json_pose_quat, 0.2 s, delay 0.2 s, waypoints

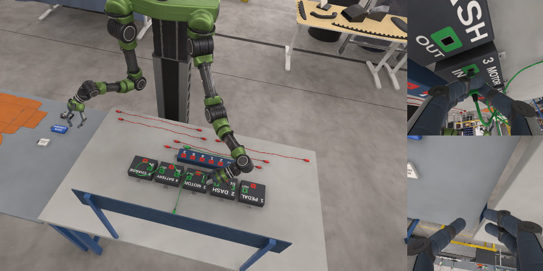R 489 -406 107, 58 0 -81, -27 94 -19, 27, tips 0 -23 146, 12 21 147, -12 21 146. L 625 415 88, -12 -60 -79, 89 -41 18, 0, tips 0 11 145, 12 4 141, -12 -14 147. Base. Camera 1242 441 1203, -63 -7 -78, -22 97 8
{"right": {"position": [0.489, -0.406, 0.107], "rotation": [0.303, -0.159, 0.938, -0.049], "gripper": 0.027, "thumb": [0.000, -0.023, 0.146], "index": [0.012, 0.021, 0.147], "middle": [-0.012, 0.021, 0.146]}, "left": {"position": [0.625, 0.415, 0.088], "rotation": [0.241, 0.811, 0.486, -0.219], "gripper": 0.000, "thumb": [0.000, 0.011, 0.145], "index": [0.012, 0.004, 0.141], "middle": [-0.012, -0.014, 0.147]}, "base": [0.000, 0.000, 0.000]}

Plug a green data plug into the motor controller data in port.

{"right": {"thumb": [0.000, -0.023, 0.145], "middle": [-0.012, 0.022, 0.146]}, "left": {"position": [0.623, 0.413, 0.078], "rotation": [0.245, 0.811, 0.489, -0.205], "thumb": [0.000, -0.001, 0.140], "index": [0.012, 0.006, 0.140], "middle": [-0.012, 0.008, 0.136]}, "base": [0.000, -0.001, 0.000]}
